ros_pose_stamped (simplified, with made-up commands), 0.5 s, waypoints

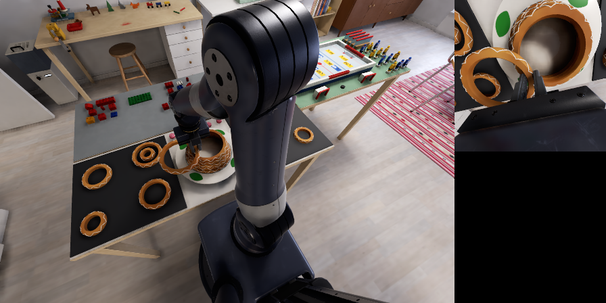R 397 85 136, -1 1 -100, 1 -100 -1, 16. Base. Camera 5 126 694, 50 -22 -84, -40 -92 0
pose: {position: {x: 0.3973, y: 0.0845, z: 0.1359}, orientation: {x: -1.000, y: -0.003, z: 0.005, w: 0.004}}
gripper: {position: 0.0162}
base: {forward: 0.0000, left: 0.0000, turn_left: 0.000}

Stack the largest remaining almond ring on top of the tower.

pose: {position: {x: 0.4205, y: -0.0192, z: 0.1381}, orientation: {x: -1.000, y: -0.003, z: 0.005, w: 0.003}}
gripper: {position: 0.0134}
